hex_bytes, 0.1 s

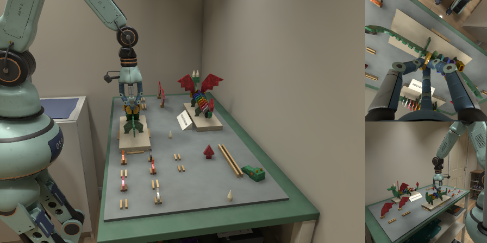R -188 374 1035, 2 100 -6, -19 6 98, 2, tips 0 -12 147, 6 5 146, -6 5 146. Base. Camera 514, 0 39 92, 100 -1 0

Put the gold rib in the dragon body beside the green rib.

7F980082681481881CFFF800800800800800800800800800800800800
